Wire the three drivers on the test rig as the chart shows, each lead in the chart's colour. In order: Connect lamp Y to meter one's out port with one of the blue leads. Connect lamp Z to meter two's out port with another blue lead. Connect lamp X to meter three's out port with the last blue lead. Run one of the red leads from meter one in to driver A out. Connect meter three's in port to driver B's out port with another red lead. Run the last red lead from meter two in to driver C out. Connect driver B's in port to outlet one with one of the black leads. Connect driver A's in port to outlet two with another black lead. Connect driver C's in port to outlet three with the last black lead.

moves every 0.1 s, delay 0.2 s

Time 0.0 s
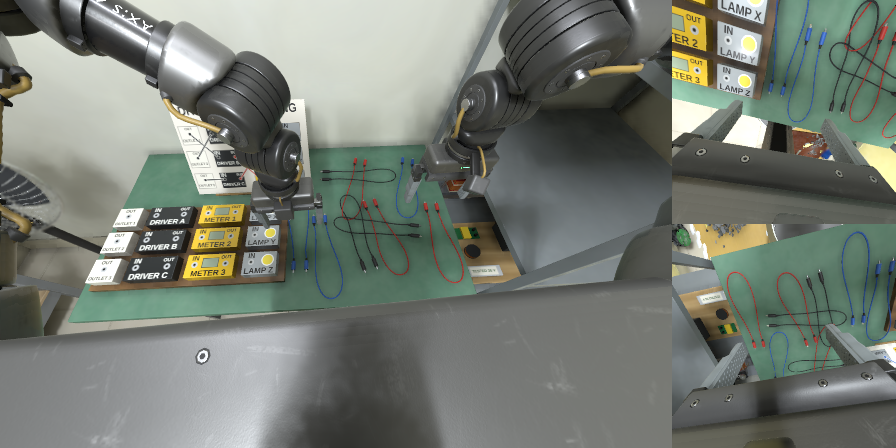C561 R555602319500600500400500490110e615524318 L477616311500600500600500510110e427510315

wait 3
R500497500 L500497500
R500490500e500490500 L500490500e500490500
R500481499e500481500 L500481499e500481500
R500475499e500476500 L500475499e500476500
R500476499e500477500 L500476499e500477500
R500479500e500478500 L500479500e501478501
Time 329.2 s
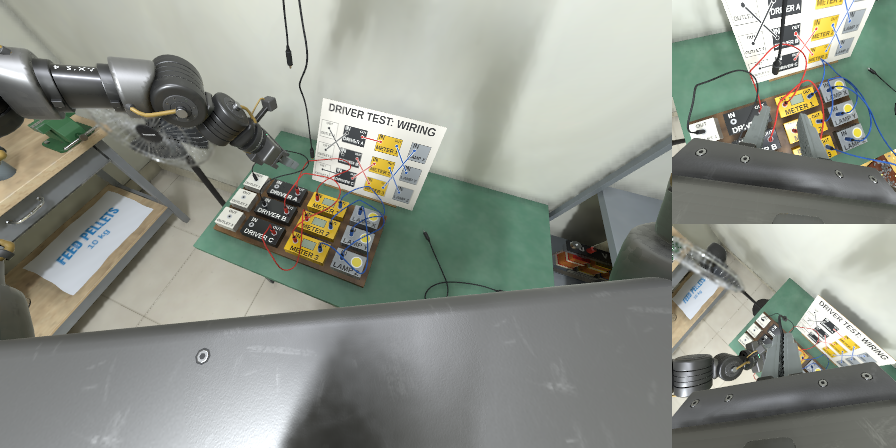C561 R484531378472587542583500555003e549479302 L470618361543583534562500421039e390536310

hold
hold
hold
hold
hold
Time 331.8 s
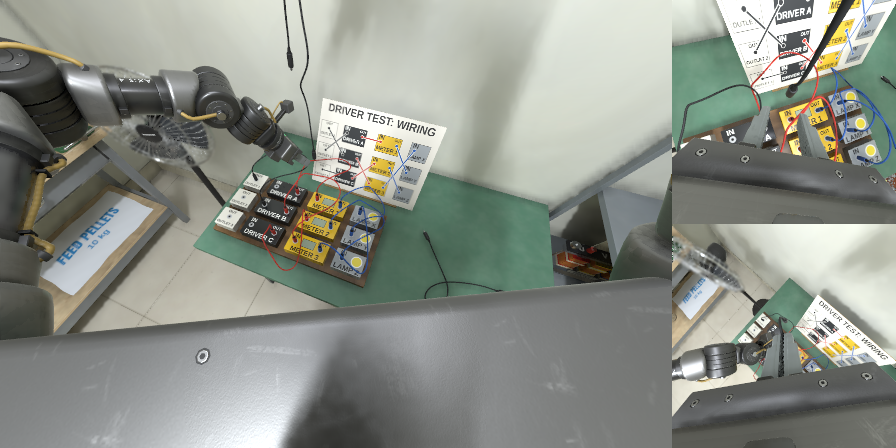C561 R484531378472587542583501555003e549479301 L477627373542584534562500422039e401544316

hold
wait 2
L502500499
L504500499
L507501500e508497503
L509501501500500500496e508498503
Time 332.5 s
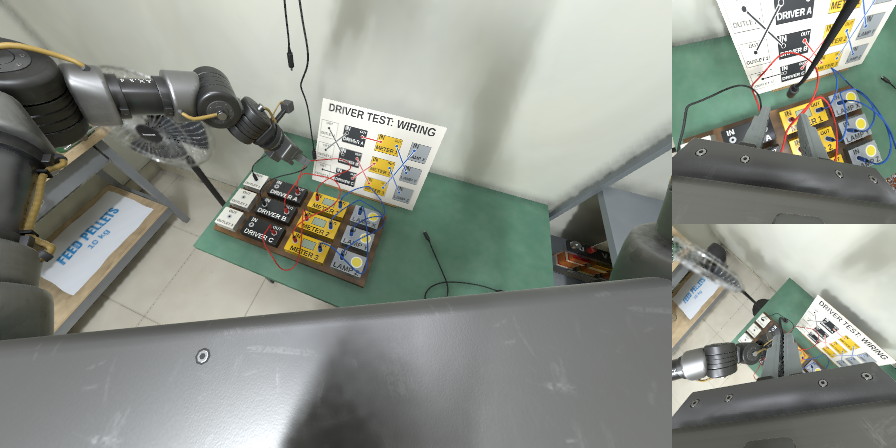C561 R484531378472587542583500555003e549479301 L477627373542584534562500422039e401544316

L511501503
L512501504500500500491
L512500507
L512500508
L510500507
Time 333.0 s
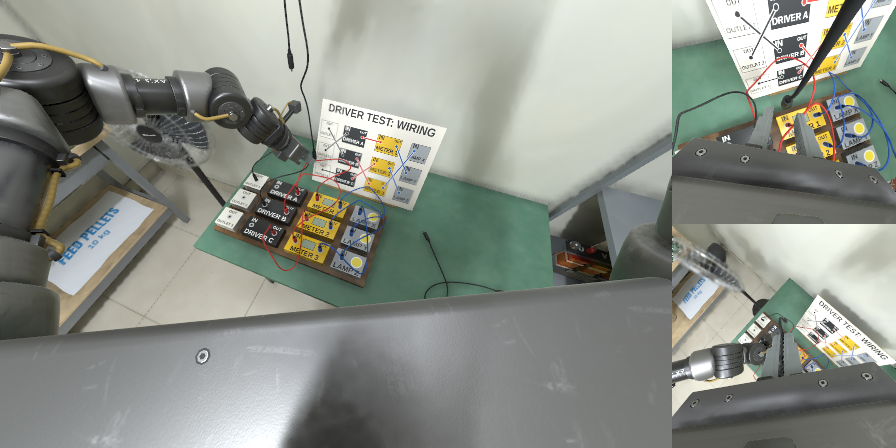C561 R484531378472587542583500555003e549479302 L482628375542584534562500422030e405544318

L507500505
L504500502
hold
hold
L500499498500500500470
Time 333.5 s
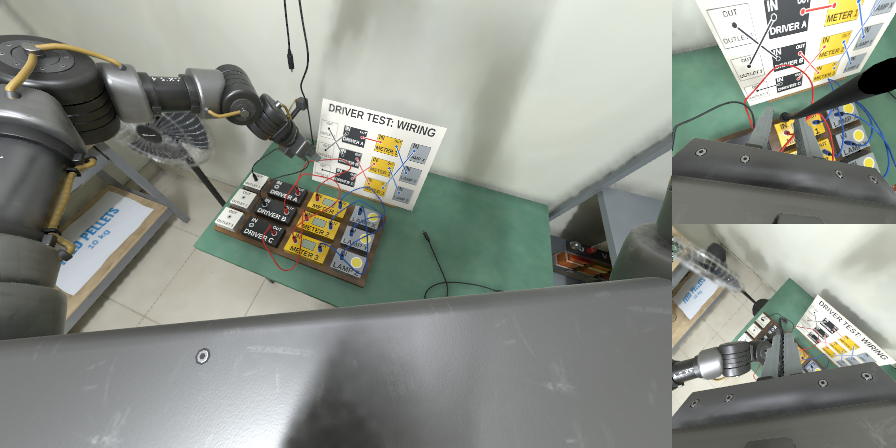C561 R484531378472587542583501555003e549479301 L485629378542584534562500422030e410545319

hold
hold
hold
hold
hold
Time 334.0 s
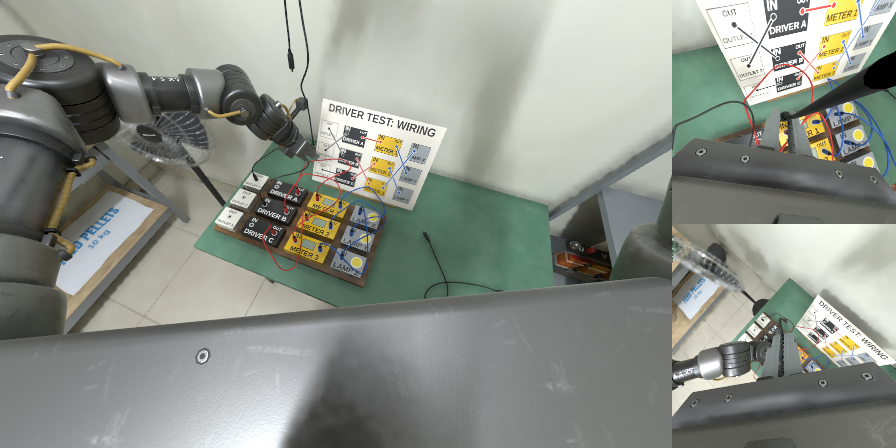C561 R484531378472587542583500555003e549479302 L485628378542584534562500422012e410545319

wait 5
L501499498
hold
hold
hold
R499507499 L492501500
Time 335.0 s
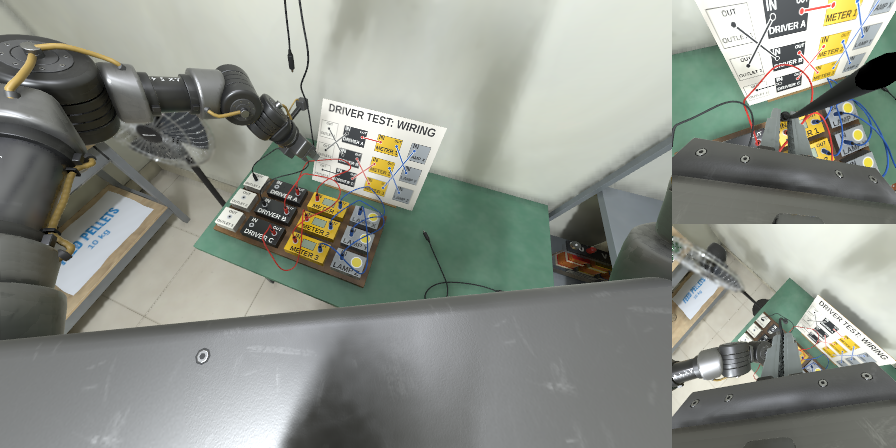C561 R484531378472587542583500555003e549479301 L485628378542584534562500422012e410545319

R496516500499500499500 L482502501499500500500
R491531501 L466506503498500500500
R486543503498499498500 L453510504498500499500e472503490
R484551503498499498500 L445516505498500499500
R484553503499500498500 L445521506
R485554503500500499500e486524516 L450530505500499500500
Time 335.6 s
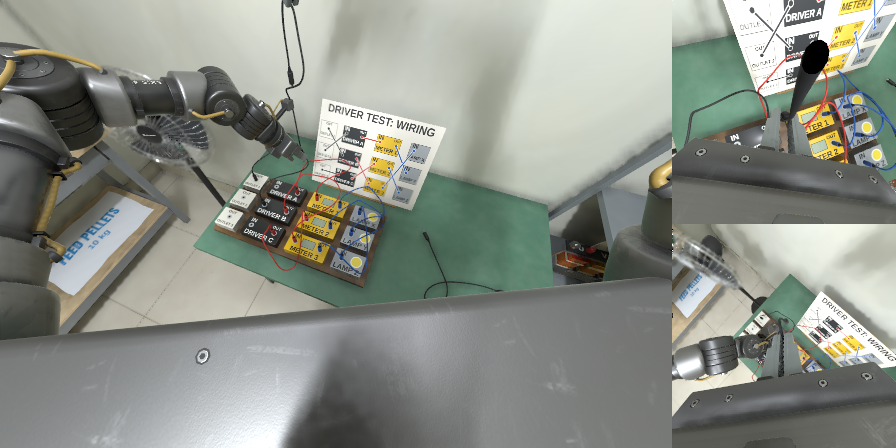C561 R480542379473588540583500556003e546483306 L473631379543585532562498422012e402546317

R486553502 L457537503502499501500
R486553502 L466541501
R486552502501500502500 L475540501502500501500e497526496
R485552503502500502500e492537521 L485536501e503523499
R487547503503501502500 L494530500e506520500
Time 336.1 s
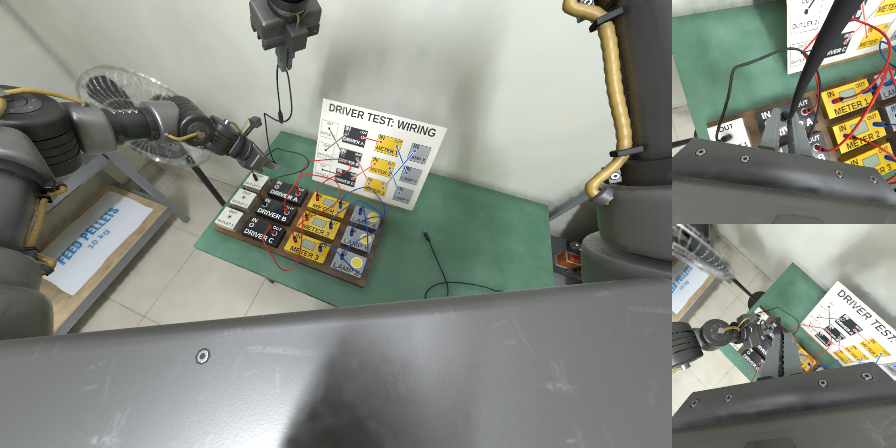C561 R472570381475589539583499556003e540496314 L449646381543584532563498422012e391556311

R490537502502501502500 L499521500501500500500e505515500
R494524500 L501513499
R498509499501500501500e500511506
L501500497
hold
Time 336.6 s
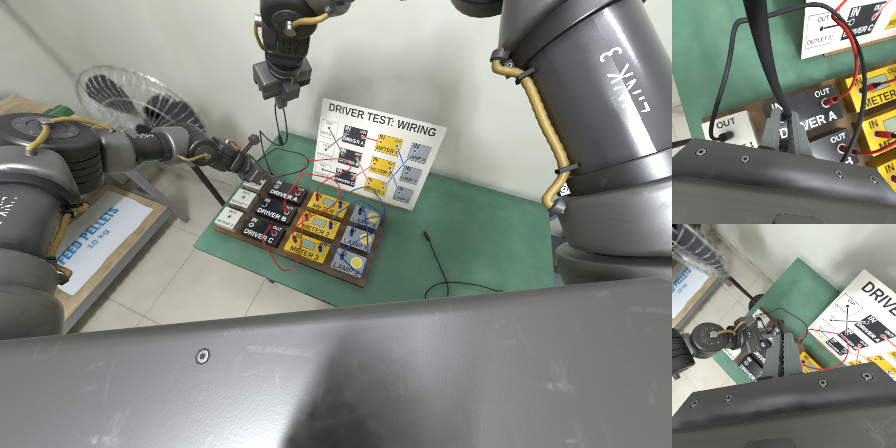C561 R466590382473587541583500555003e536510321 L445660382542584533563499422012e393565310

R501500498
hold
hold
hold
R500500500 L501500501
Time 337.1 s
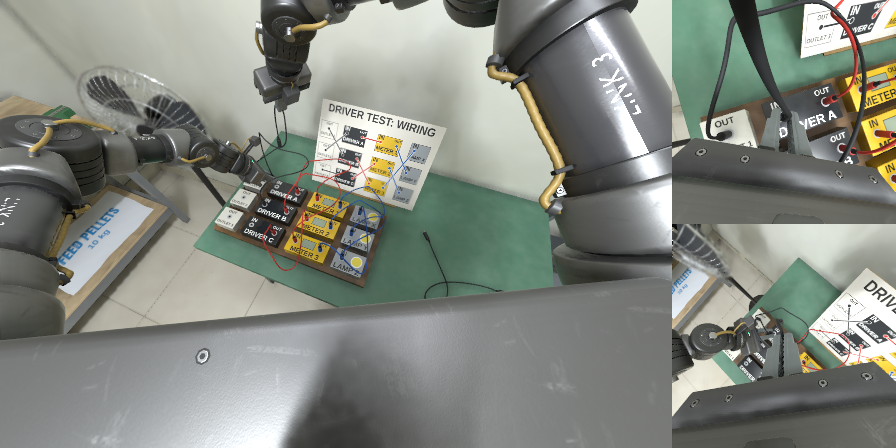C561 R466592382472587542583500555003e537512323 L445661382542584534563500422012e393565311

hold
hold
hold
hold
L500503498
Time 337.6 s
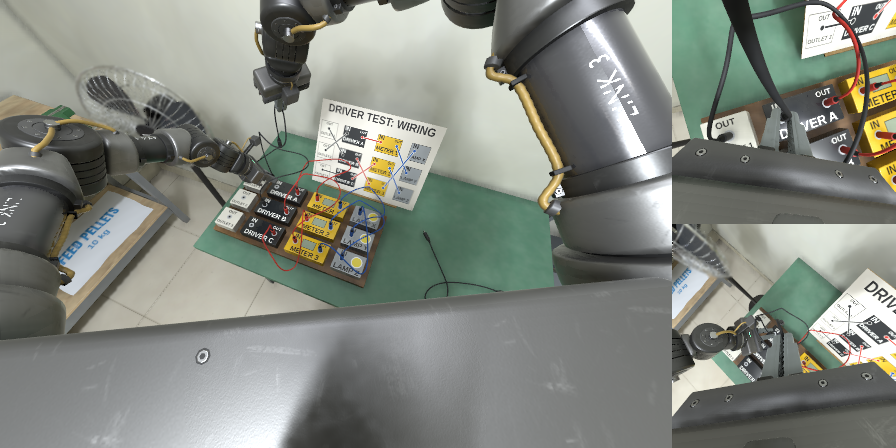C561 R465592383472587541583500555003e536512322 L445661382542584534563500422012e393566311

L500508498
L501510498
L501509499
L501506499
L501505499
